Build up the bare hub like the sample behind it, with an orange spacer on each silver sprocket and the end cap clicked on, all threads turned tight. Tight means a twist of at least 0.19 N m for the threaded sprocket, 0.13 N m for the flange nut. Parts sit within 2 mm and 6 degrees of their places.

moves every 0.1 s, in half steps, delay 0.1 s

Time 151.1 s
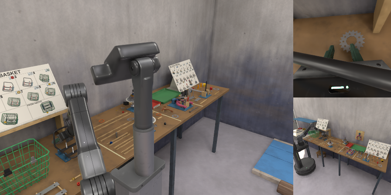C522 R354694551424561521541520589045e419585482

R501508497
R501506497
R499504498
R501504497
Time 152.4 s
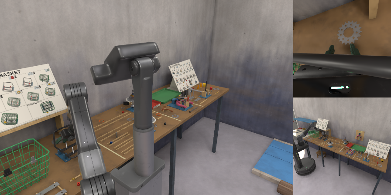C522 R359693550429569514550537578045e420583480

R492500520530494500540
R490506527536494500540
R491506529540494498540
R492506526538494499540
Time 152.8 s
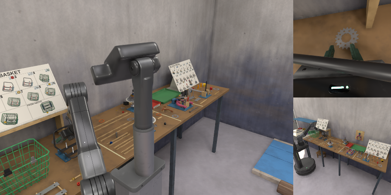C522 R357693555428564526547517587052e419584481

R495504521532494499527
R498502511519496500500
hold
hold
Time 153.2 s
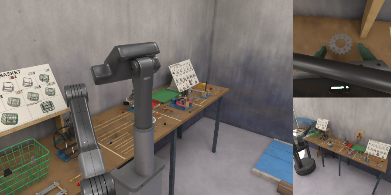C522 R356695559427559535543500590090e419586483

hold
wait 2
R495496498501504502500
R491496499503508503500
R489498500504508505500
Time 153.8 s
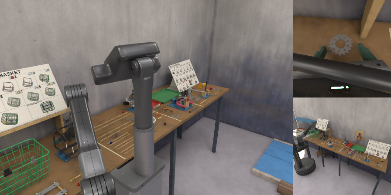C522 R355694559428558538546500589090e419586483

R490498501504508505500
R492498501502508506500
R492498501502508506500
R492498501503508503500
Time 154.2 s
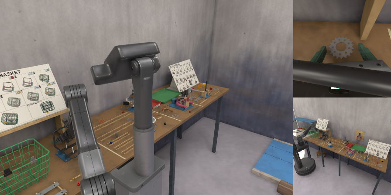C522 R353695560428554543551500586090e418586483

R491500499503508503500
R491500499504508505500
R492500501502508506500
R492498501501508504500
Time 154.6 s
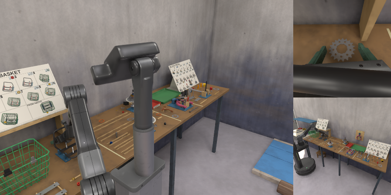C522 R351695561429551549557500582090e418587483

R492500501503506503500
R496500499503504503500
hold
hold
